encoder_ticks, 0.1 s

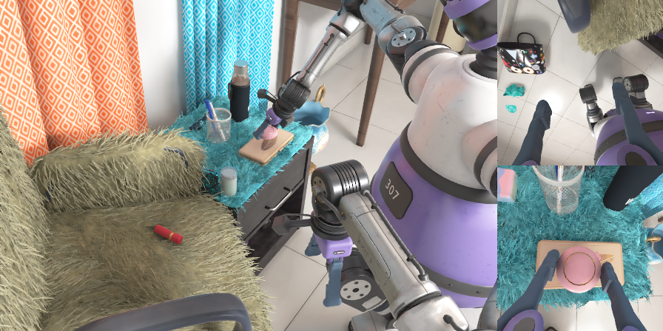R joints 51 94 -105 109 25 -44 -65, 287 -618 92, 27 -42 -87, -84 -54 0, 68. L joints 78 45 -74 125 87 -100 78, 376 177 329, 0 0 -100, 0 -100 0, 100. Torso joints 37. Camera 649 748 1054, -17 -77 -62, -98 19 4
2633,3121,855,3284,2332,1550,1310,68,2938,2564,1200,3469,3040,905,2938,100,37

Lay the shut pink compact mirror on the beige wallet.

2617,3109,841,3245,2310,1586,1333,58,2938,2564,1200,3469,3040,905,2938,100,37
